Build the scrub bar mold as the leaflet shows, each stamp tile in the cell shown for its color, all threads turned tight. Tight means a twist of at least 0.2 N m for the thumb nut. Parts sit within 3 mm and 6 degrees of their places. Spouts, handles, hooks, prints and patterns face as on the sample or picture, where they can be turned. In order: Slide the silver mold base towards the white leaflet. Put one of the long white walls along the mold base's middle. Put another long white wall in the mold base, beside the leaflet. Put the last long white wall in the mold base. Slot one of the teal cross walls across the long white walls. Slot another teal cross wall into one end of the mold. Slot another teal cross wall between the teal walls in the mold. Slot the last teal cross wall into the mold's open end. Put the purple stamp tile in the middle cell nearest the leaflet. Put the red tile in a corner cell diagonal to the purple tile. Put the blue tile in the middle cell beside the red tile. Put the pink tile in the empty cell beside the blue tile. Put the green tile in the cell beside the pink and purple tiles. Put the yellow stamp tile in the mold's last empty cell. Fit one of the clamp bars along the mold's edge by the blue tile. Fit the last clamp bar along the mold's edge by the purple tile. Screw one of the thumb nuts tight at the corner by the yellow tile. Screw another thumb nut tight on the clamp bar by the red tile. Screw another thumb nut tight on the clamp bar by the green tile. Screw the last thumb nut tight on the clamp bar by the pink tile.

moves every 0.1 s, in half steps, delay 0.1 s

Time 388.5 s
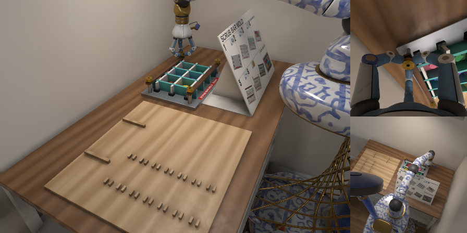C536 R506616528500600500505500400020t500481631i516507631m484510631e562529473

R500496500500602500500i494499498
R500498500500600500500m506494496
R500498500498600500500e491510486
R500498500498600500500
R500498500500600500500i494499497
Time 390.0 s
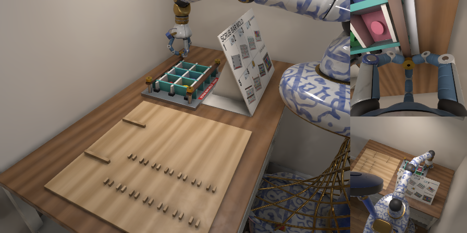C536 R506616528500600500473500596020t500482632i515509632m484510632e557534467

R502500500500600500500
R502500500500590500500t500502499i497500499m503497498
R502498500500568500500t500499500i500500501m501500500
Ri501501500m499500500
R502500500500486500500t500498500i501501500m498500500e498502499
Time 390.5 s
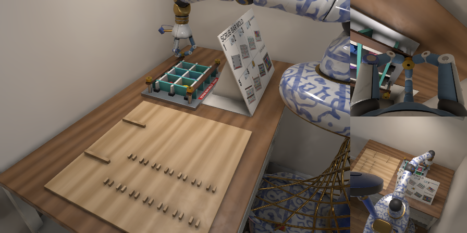C536 R506616528500600500555500583021t500481632i516508632m484510633e556535466

R502500500500446500500i501502499m498501499
R502500500500418500500t500498499i502502499m498501499
R500500500500404500500
R500500500500400500500t500499500e503498505
R500498500500398500500
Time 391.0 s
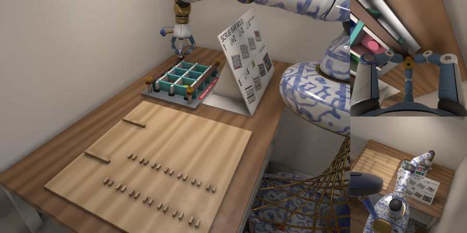C536 R506616528500600500505500600027t500478632i518511632m482511632e557534467

R500498500500398500500i500500501m499500501
R500498502502400500500i501500501
R500500500502400500500
R501500498500400500500e503494503
R502500500500400500500
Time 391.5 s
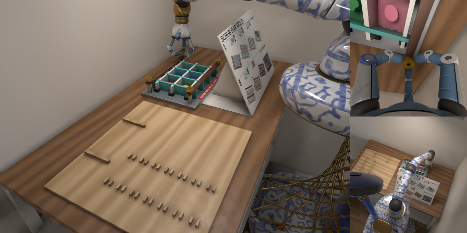C536 R506616528500600500420500560028t500478632i519511632m481511633e558532469

R500500500500400500500
R500498500500400500500
R500498500500400500500e503498503
R500500500500398500500
R500500500500398500500
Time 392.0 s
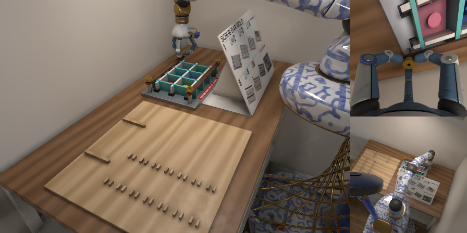C536 R506616528500600500405500468028t500478632i519511633m481511633e559531470

R502500501500400500500
R500500500502400500500
R500498498502400501500
R500498500500400500500
R502500501500400500500
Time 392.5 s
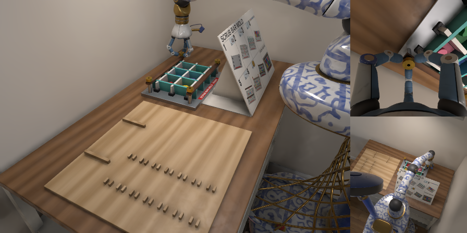C536 R506616528500600500473500404028t500478632i519511633m480511633e561529473

R500500500500412500500t500505500i495498500m505497500e503498503
R500498498500432500500t500510500i491495500m509495500
R500500500500458500500t500502499i497499498m503498498
R502500500500482500500t500502498i497498497m504498496
R502502500t500503496i496497495m507497494
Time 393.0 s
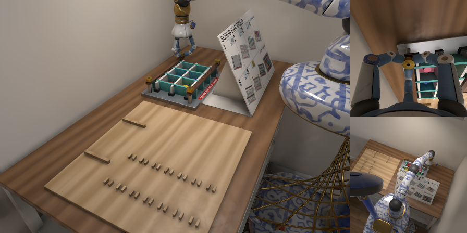C536 R506616528500600500543500410021t500482633i515509633m483509634e563529474

hold
Rt500505498i495497498m508497496
R500498500500512500500
R500498500500532502500
R500498498500556502500t500504498i497498498m506497497
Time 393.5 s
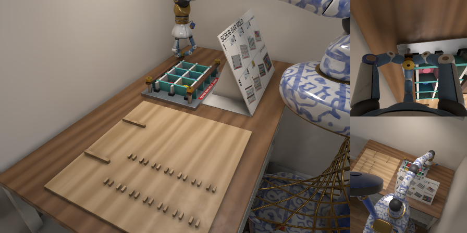C536 R506616528500600500542500409020t500482632i515509631m483509632e562529474

R500496498500582500500t500503499i497499499m504497498
R500498500500596500500t500503498i496499498m504496497
R500498500500600500500t500504498i495499498m505496497
R500498500498600500500t500505497i494498497m506495496e491510488
R500498500498602500500
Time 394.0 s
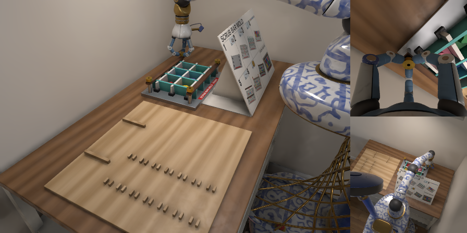C536 R506616528500600501467500406021t500481632i516508632m484510632e561529472

R500498500500600500500
R500498500500600500500
R500498500498600500500
R500498500498600500500
R500498500500600500500
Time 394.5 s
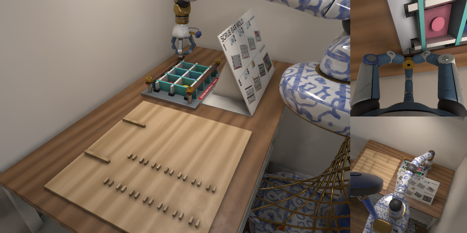C536 R506616528500600500403500475020t500482632i516508632m484510632e559531470

R500498500500600500500
R500498500498602500500e492512492
R500498500498602500500
R500498500500600500500
R500498500500600500500
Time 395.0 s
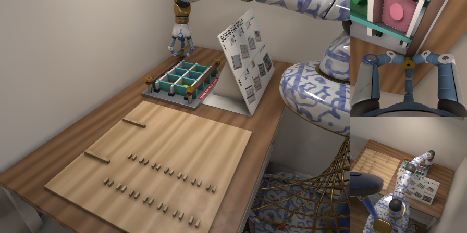C536 R506616528500600500425500566020t500482632i516508632m484510632e558533468

R500498502500600500500i494499497m505494496
R500498502498600500500
R500498500498602500500
R500498500500602500500e494508491
R500498500500588500500t500503498i497499498m503498498
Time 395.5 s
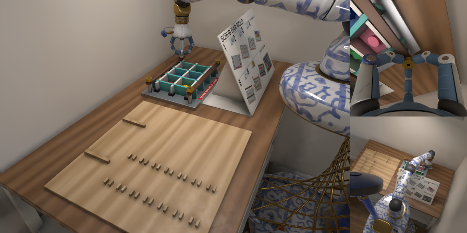C536 R506616528500600500512500599020t500482632i515509632m484509632e557534467

R502498500500568500500t500501500i500499500m501500500
Rt500499500i501500500m499500500
R500498500500486500500t500498500i501501500m498500500
R500498502500446500500t500497500i501502500m498501500
R500498502500418500500i502501500m498501500
